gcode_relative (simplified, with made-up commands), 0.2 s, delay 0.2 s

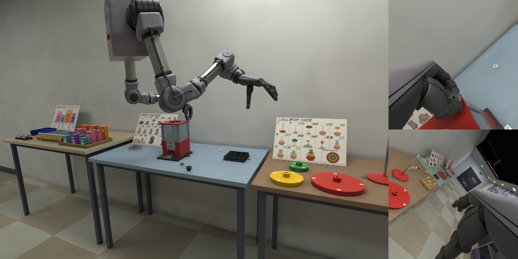R 480 -354 434, 5 -38 -92, 70 -64 30, 96, tips 15 -12 123, 26 105 124, 5 106 125, -16 106 122, -40 102 103. L 446 432 272, -2 1 -100, -84 -55 1, 15, tips 16 -29 124, 21 -59 126, 5 -61 125, -12 -43 56, -28 -40 51. Base. Camera -170 -1156 524, 38 91 -20, 92 -39 -4

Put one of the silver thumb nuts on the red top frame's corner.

T2 G91 G1 X-1.1 Y-0.7 Z-0.6 A0.2 B0.3 C-23.6 S0.9
